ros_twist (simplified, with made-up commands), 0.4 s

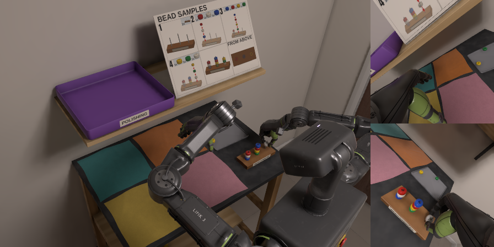R 395 -405 62, -1 0 -100, 100 0 -1, 8, tips 16 30 124, 15 62 126, 6 45 63, -10 43 56, -22 42 51. L 488 -62 234, 0 0 -100, -100 0 0, 96, tips 15 12 123, 21 -106 124, 4 -106 125, -13 -107 122, -28 -104 102. Base. Camera -127 656 1119, 53 -55 -65, -71 -70 2

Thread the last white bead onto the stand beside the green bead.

right_twist: {linear: {x: -0.002, y: -0.001, z: -0.019}, angular: {x: 0.00, y: 0.00, z: 0.00}}
right_gripper: {position: 0.000}
right_thumb: {thumb_x: 0.000, thumb_y: 0.000, thumb_z: 0.000}
right_index: {index_x: 0.000, index_y: 0.000, index_z: 0.000}
right_middle: {middle_x: 0.000, middle_y: 0.000, middle_z: 0.000}
right_ring: {ring_x: 0.000, ring_y: 0.000, ring_z: 0.000}
right_little: {little_x: 0.000, little_y: 0.000, little_z: 0.000}
left_twist: {linear: {x: 0.000, y: 0.000, z: 0.000}, angular: {x: 0.00, y: 0.00, z: 0.00}}
left_gripper: {position: 0.096}
left_thumb: {thumb_x: 0.000, thumb_y: 0.000, thumb_z: 0.000}
left_index: {index_x: 0.000, index_y: 0.000, index_z: 0.000}
left_middle: {middle_x: 0.000, middle_y: 0.000, middle_z: 0.000}
left_ring: {ring_x: 0.000, ring_y: 0.000, ring_z: 0.000}
left_little: {little_x: 0.000, little_y: 0.000, little_z: 0.000}
cmd_vel: {linear: {x: 0.000, y: 0.000}, angular: {z: 0.000}}
